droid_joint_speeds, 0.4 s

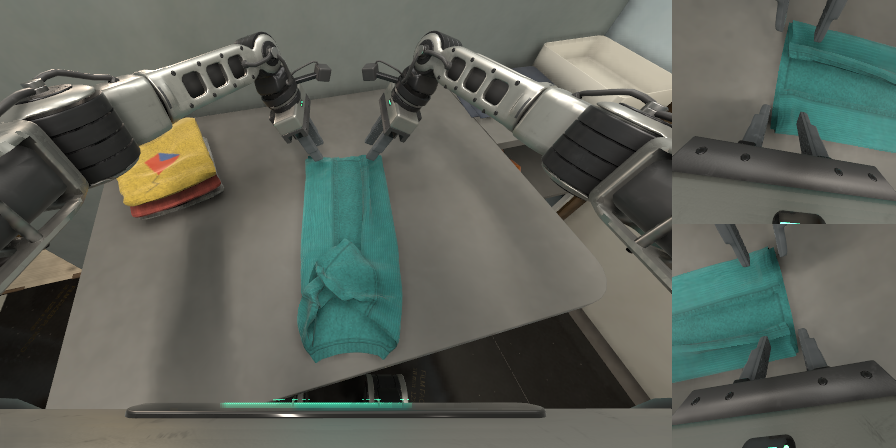R joints 71 14 -71 42 -90 75 -68, 595 -79 829, 0 42 -91, 100 0 0, 40. L joints 75 11 -82 42 -81 70 -64, 591 42 830, 0 -42 -91, -100 -1 0, 39. Torso joints 384. Base. Head 0 56. Camera 111 0 1245, 56 0 -83, 0 -100 0

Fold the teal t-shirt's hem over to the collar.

[-0.06, -0.05, -0.01, -0.14, 0.00, -0.07, -0.11, 0.63, -0.07, -0.10, 0.01, -0.22, 0.01, -0.05, -0.15, 0.65, 0.000, 0.000, 0.000, 0.000, 0.00, 0.00]
